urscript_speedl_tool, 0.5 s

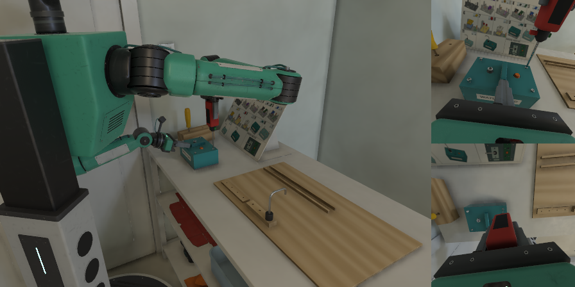R -26 372 1172, 0 100 -1, 55 0 -83, 42. L -146 520 1192, 83 38 42, 45 1 -89, 0. Base. Camera 610, -1 40 92, 100 3 0

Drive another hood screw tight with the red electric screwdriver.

speedl(in_tool([0.002, 0.000, 0.001, 0.00, 0.00, 0.00]), a=5) # right
rq_move(181) # right
speedl(in_tool([0.000, 0.000, 0.000, 0.00, 0.00, 0.00]), a=5) # left
rq_move(255) # left
set_base([0.000, 0.000, 0.000])
